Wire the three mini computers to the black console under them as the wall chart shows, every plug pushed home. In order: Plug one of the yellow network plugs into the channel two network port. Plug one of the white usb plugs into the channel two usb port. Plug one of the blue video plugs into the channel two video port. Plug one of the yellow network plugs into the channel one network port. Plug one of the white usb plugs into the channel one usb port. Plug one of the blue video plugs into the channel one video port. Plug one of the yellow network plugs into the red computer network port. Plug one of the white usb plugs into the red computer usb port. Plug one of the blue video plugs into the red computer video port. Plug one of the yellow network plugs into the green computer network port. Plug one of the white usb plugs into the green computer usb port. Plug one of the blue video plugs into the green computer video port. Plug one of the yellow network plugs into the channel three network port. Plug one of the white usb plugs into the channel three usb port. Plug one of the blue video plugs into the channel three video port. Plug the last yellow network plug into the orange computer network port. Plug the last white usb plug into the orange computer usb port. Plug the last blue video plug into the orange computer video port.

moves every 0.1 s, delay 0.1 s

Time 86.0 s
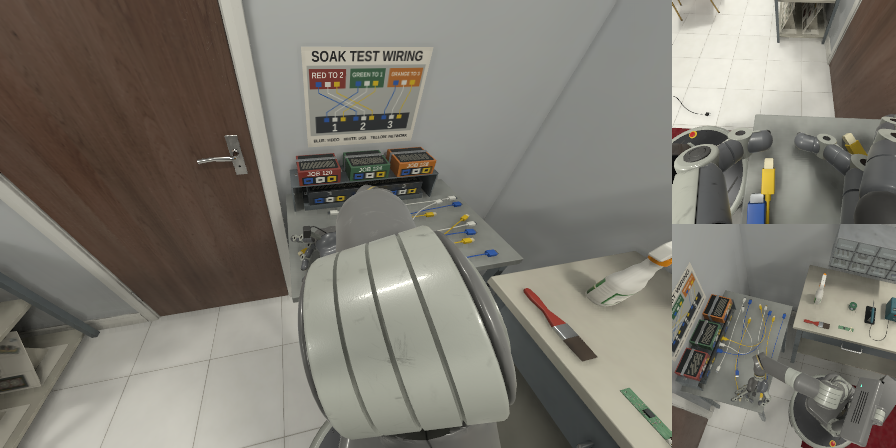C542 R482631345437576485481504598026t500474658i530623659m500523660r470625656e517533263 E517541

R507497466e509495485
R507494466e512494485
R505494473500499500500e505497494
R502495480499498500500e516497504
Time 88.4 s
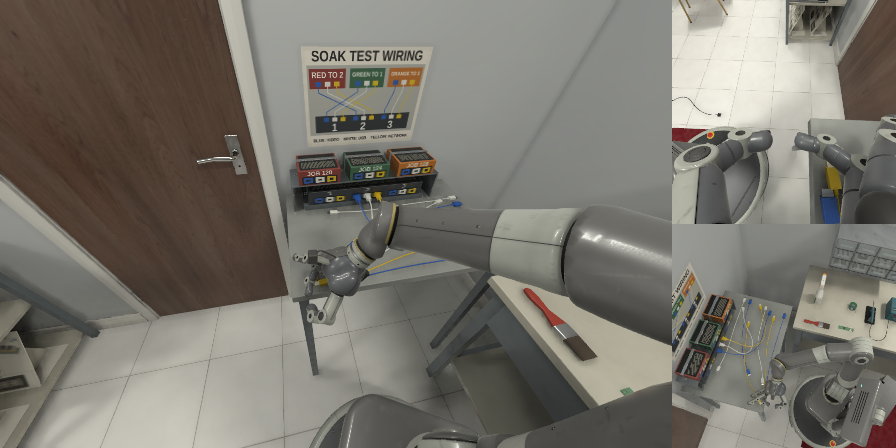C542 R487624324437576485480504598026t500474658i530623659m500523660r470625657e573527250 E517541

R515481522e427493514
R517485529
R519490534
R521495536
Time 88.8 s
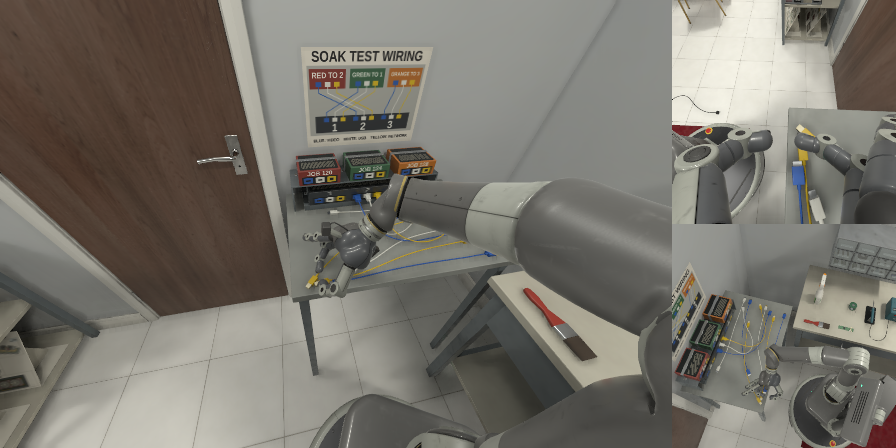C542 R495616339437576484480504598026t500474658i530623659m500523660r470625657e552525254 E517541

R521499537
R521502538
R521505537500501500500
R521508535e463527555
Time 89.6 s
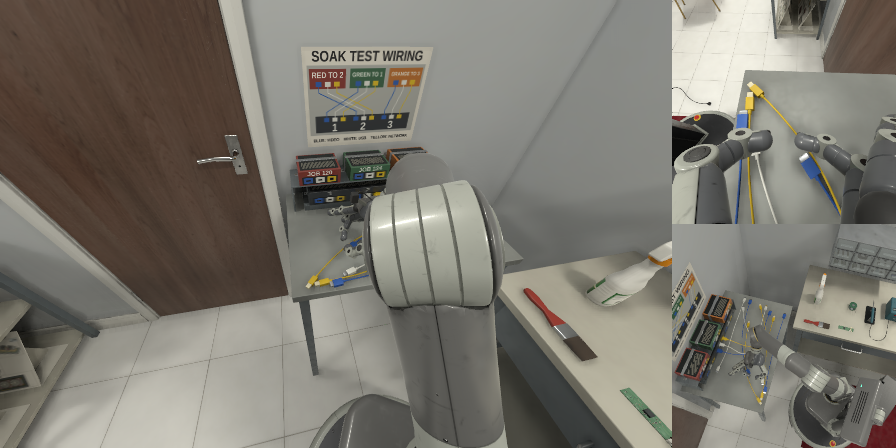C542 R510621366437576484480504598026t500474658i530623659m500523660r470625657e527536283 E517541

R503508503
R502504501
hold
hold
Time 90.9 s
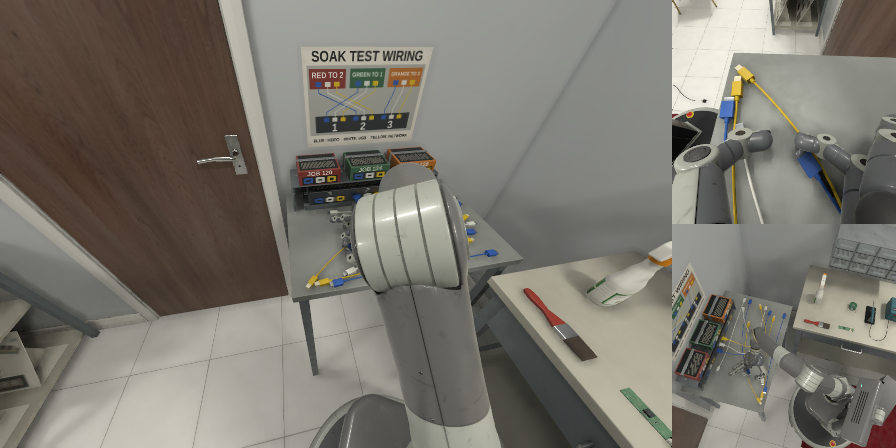C542 R512631369437576485481503598026t500474658i530623659m500523660r470625657e525540289 E517541

R503499486e489504501
R505499478e491501496
R507500471
R508499467
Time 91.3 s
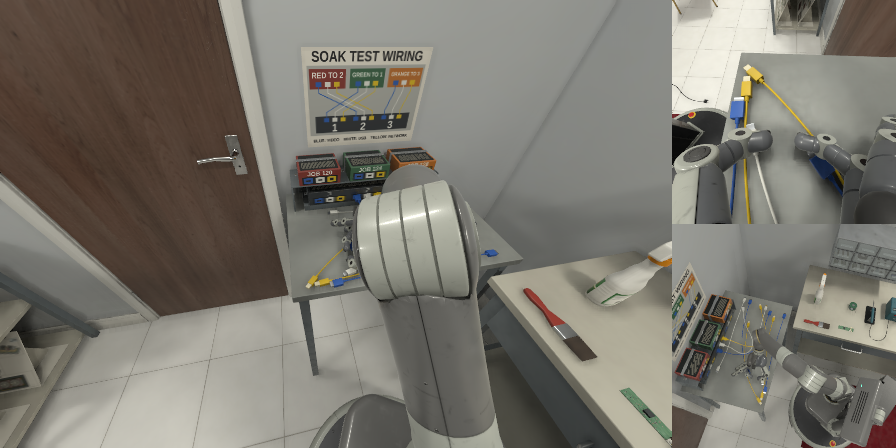C542 R513631363437576485481503598026t500474658i530623659m500523660r470625657e526538285 E517541

R508499466
R507500469
R506500476
R504499484e491503501
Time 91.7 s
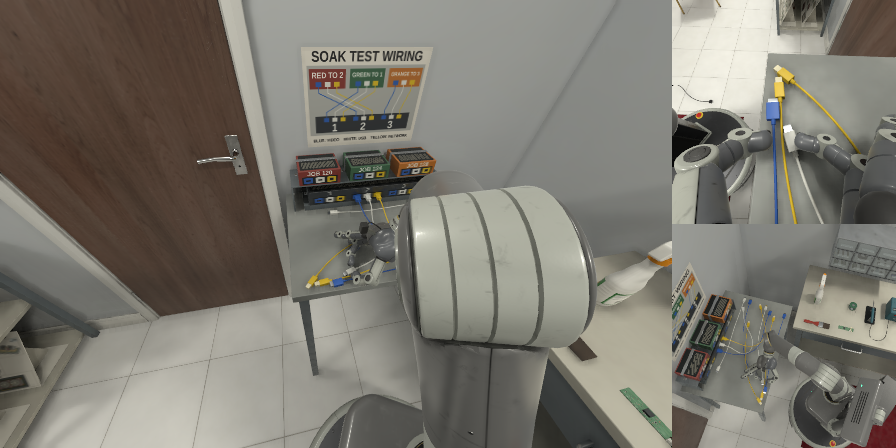C542 R515631349437576486481503598026t500474658i530623659m500523660r470625657e533531273 E517541

hold
R500500497
hold
hold
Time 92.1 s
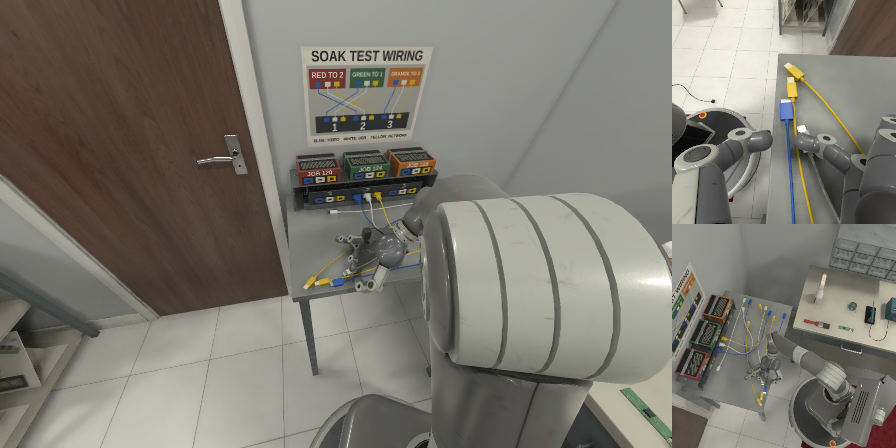C542 R516631345437576485481503598026t500474658i530623659m500523660r470625657e534530269 E517541

R501497499
R501494499
R500489501
R500483504
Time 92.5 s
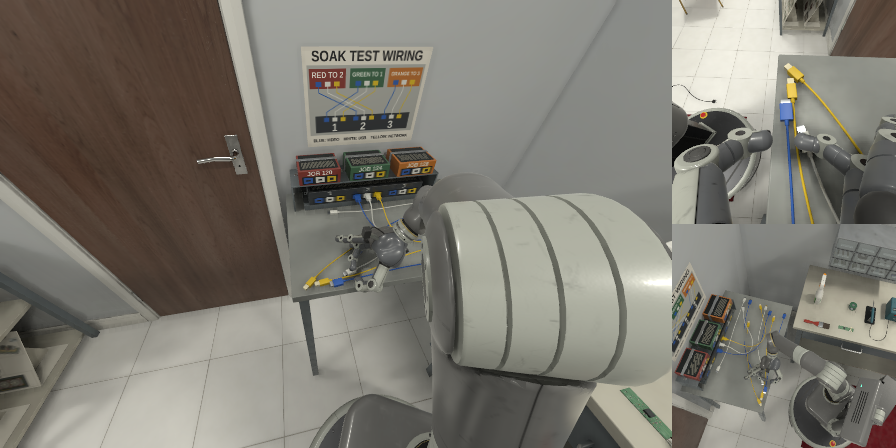C542 R516630345437576485481503598026t500474658i530623659m500523660r470625657e535529269 E517541

R498479511
R497478519
R495483527
R494487533500500500500
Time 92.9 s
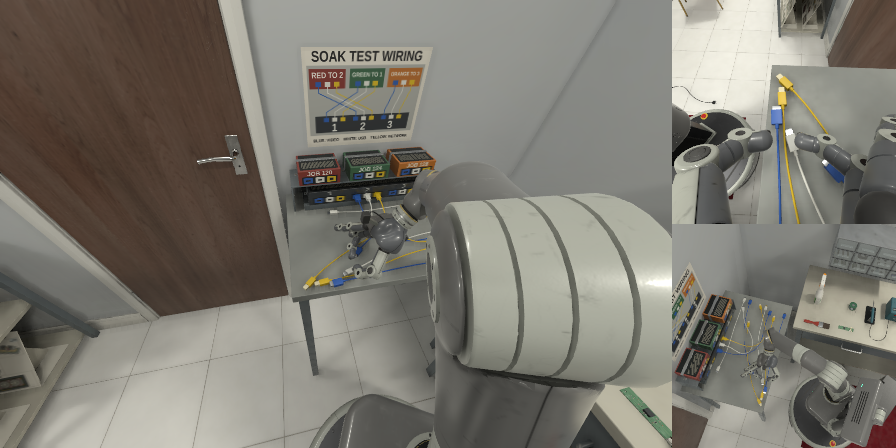C542 R515620353438577485481503598026t500474658i530623659m500523660r470625657e533531272 E517541

R493492537e469526547
R493496539e472529549
R492500540e478531549
R493502539e483532548
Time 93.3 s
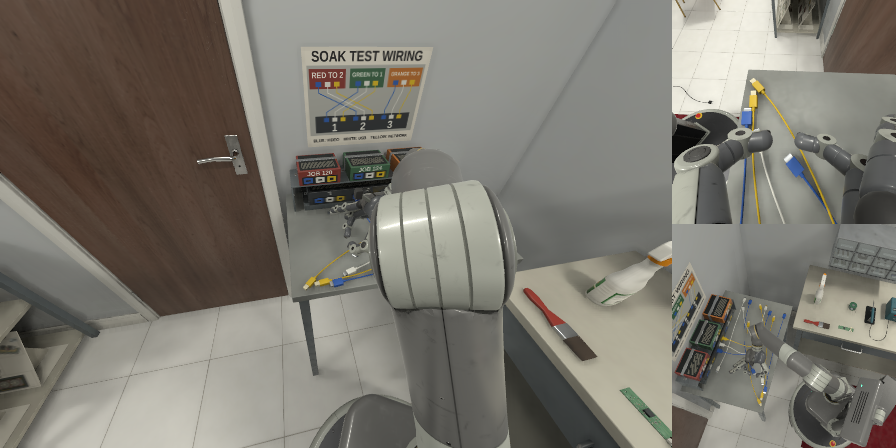C542 R512617368438577484480504598026t500474658i530623659m500523660r470625657e528537284 E517541

R494506538e486534547
R494509537e488536545
R495513532
R496517524
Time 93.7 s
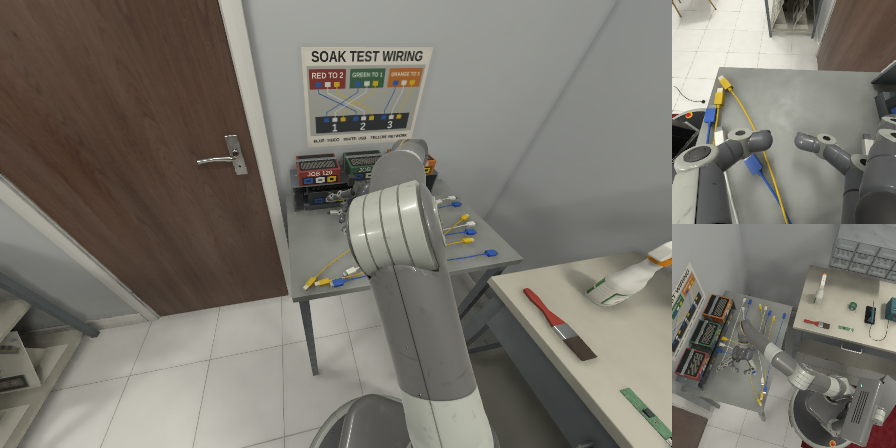C542 R509619386438577484480504598026t500474658i530623659m500523660r470625657e525547300 E517541

R498519516
R499519509
R500516503
R501513500
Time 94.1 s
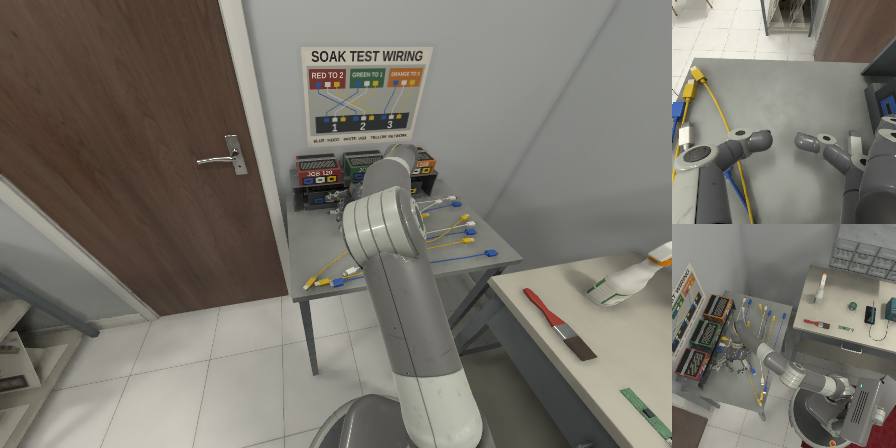C542 R507627394438577484480504598026t500474658i530623659m500523660r470625657e524554308 E517541

R501508499
R502504498
R502501495
R502500492
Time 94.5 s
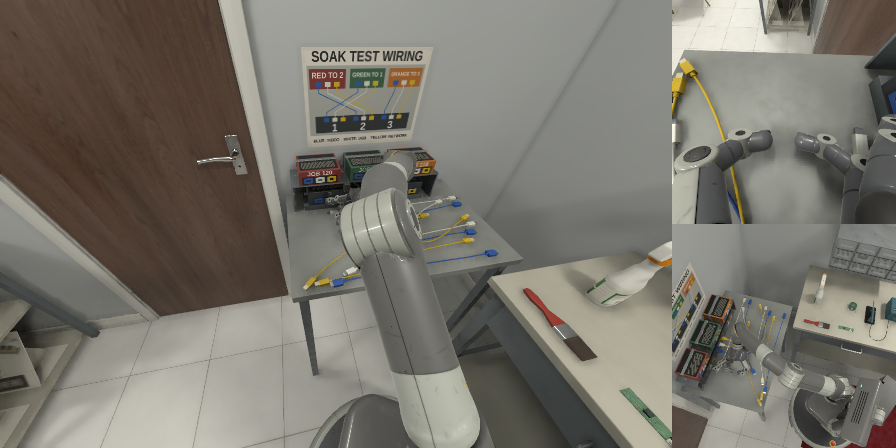C542 R507631394438577485480504598026t500474658i530623659m500523660r470625657e523555309 E517541

R504499483e490505500
R507499474
R507499467
R508500464
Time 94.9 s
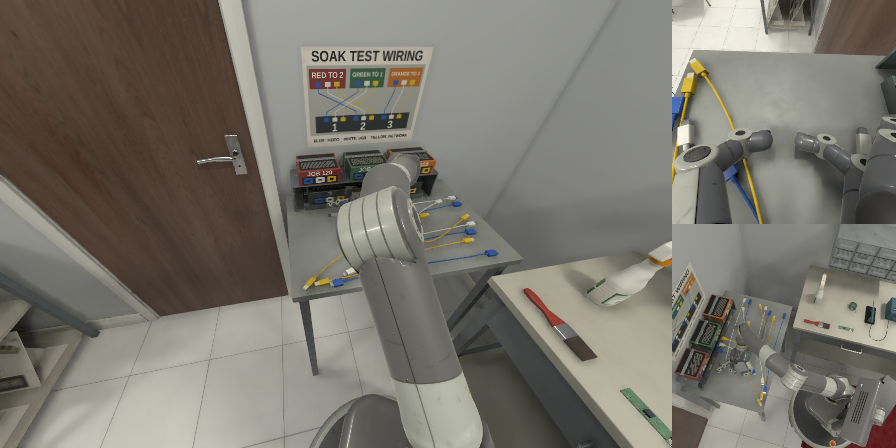C542 R508631387437576485481503598026t500474658i530623659m500523660r470625657e522551304 E517541

R508500462
R509499462e493493485
R509499463
R508500463
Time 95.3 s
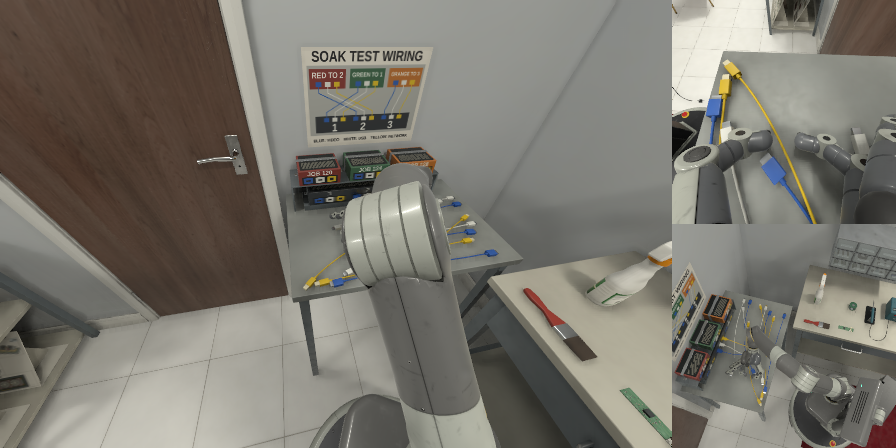C542 R511631371437576486481502598026t500474658i530623659m500523660r470625657e523542291 E517541

R509500463
R509499464
R507499473e495498492
R504500482
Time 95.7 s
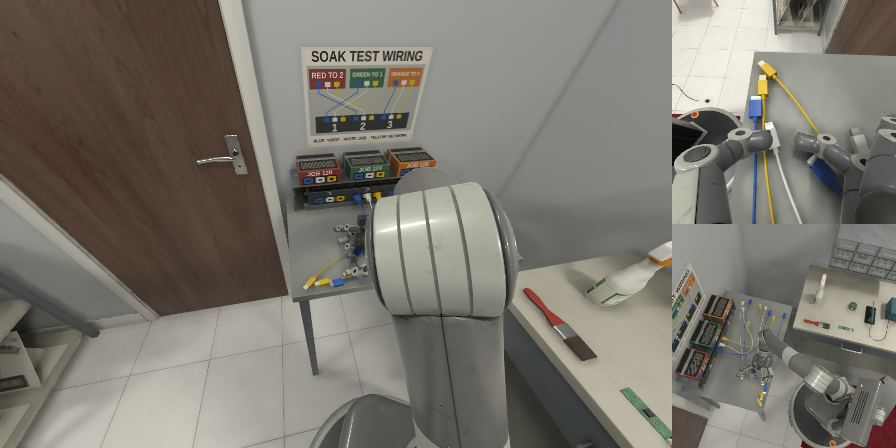C542 R515631356437576486481503598026t500474658i530623659m500523660r470625657e528534279 E517541

R501500491
hold
hold
hold
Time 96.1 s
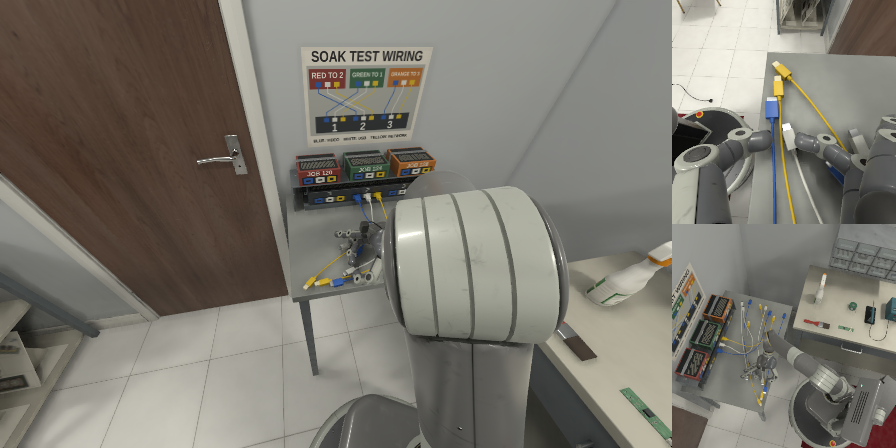C542 R515631351437577485481503598026t500474658i530623659m500523660r470625656e529533275 E517541

hold
hold
R501498499m500501500r500499501
R501496499
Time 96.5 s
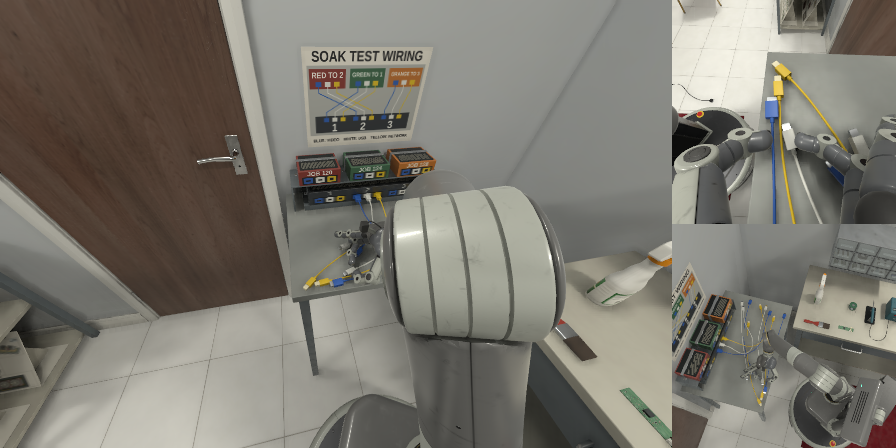C542 R516631351437577485481503598026t500474658i530623659m500523660r470625656e529533275 E517541

R501492498500499500500
R499488497501498500500
R497486494501496500500
R495487490502493500500
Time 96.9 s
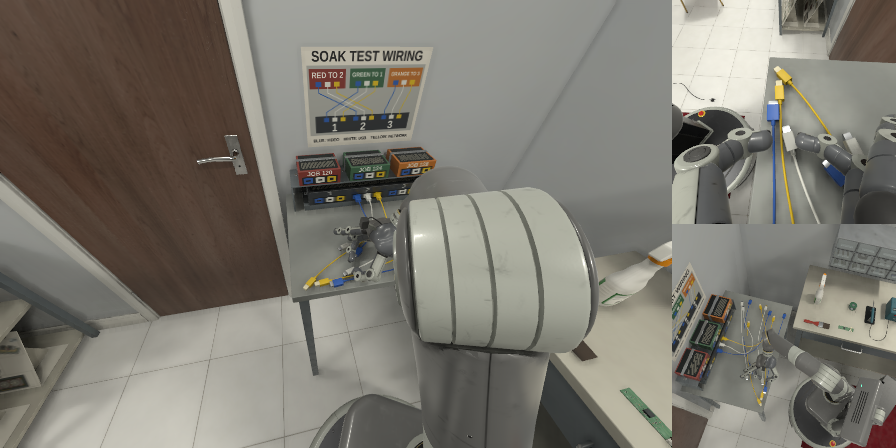C542 R515627351438577484478503598027t500474658i530623659m500524660r470624657e531532273 E517541

R490489487502491501500
R487492485502489501500
R484496486503488501500
R481498489503488501500r500500499
